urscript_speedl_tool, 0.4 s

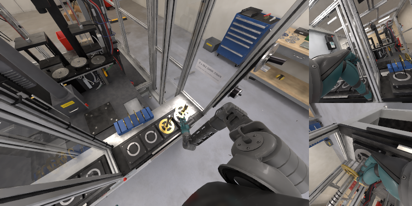R 254 815 361, -13 -35 93, 13 92 37, 0, tips 14 38 124, 18 54 125, 4 53 125, -12 49 120. L -141 707 -186, -34 74 58, 67 62 -41, 96, tips 15 12 123, 21 -106 124, 4 -106 125, -13 -107 122. Base. Camera 986, 0 85 53, 100 0 0

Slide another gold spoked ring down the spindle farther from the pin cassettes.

speedl(in_tool([-0.014, 0.077, -0.030, -0.51, -0.07, 0.14]), a=5) # right
rq_move(255) # right
set_thumb([0.000, 0.000, 0.000]) # right
set_index([0.000, 0.000, 0.000]) # right
set_middle([0.000, 0.000, 0.000]) # right
set_ring([0.000, 0.000, 0.000]) # right
speedl(in_tool([0.000, 0.000, 0.000, 0.00, 0.00, 0.00]), a=5) # left
rq_move(0) # left
set_thumb([0.000, 0.000, 0.000]) # left
set_index([0.000, 0.000, 0.000]) # left
set_middle([0.000, 0.000, 0.000]) # left
set_ring([0.000, 0.000, 0.000]) # left
set_base([0.000, 0.000, 0.000])
